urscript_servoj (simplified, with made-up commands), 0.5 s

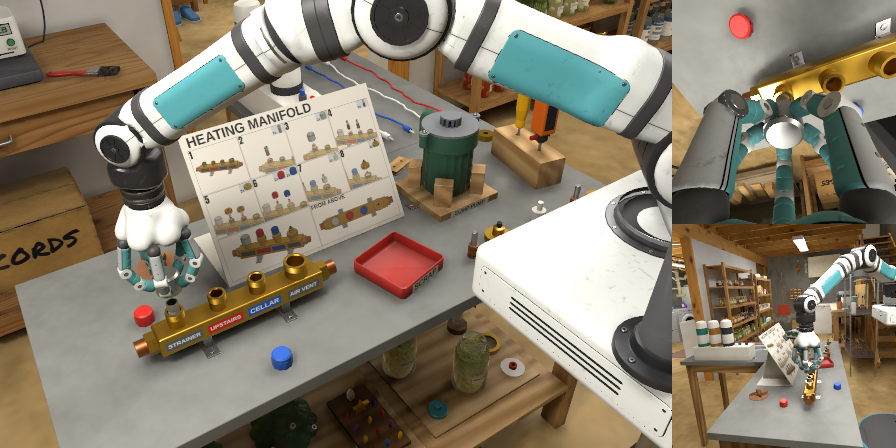R joints -46 59 63 0 58 -150, 534 501 162, 0 0 -100, -96 -29 0, 34, tips 0 -24 146, 23 -8 146, 14 21 146, -15 21 146, -24 -8 145. Torso joints 783. Base. Camera -231 634 783, 70 -41 -59, -53 -85 -4
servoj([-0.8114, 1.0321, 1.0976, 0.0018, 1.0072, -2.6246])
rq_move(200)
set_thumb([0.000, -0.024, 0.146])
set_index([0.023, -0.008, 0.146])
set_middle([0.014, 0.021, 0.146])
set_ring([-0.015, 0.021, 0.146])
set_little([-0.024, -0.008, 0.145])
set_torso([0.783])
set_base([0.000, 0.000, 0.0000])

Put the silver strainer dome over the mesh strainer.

servoj([-0.8128, 1.0625, 1.0891, 0.0017, 0.9868, -2.6230])
rq_move(224)
set_thumb([-0.002, 0.006, 0.127])
set_index([-0.016, 0.005, 0.116])
set_middle([-0.010, -0.013, 0.116])
set_ring([0.009, -0.012, 0.116])
set_little([0.013, 0.004, 0.118])
